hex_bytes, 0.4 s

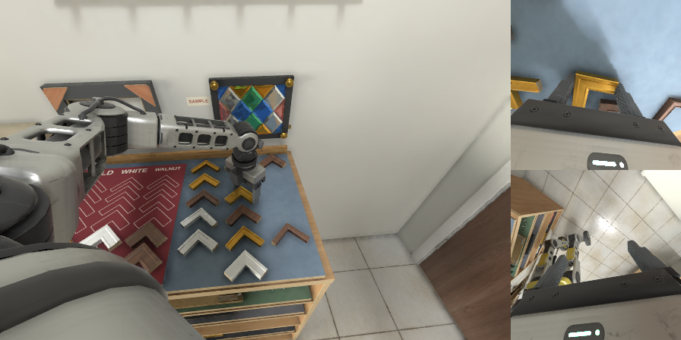R 440 185 -107, 0 100 0, 82 0 -57, 110. L -29 514 447, -1 100 0, 75 0 -66, 71. Base. Head 35 43. Camera 545, 0 68 73, 100 0 0

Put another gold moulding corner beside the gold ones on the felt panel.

8008008008008008000006FC7495C4800800800723800800800800800
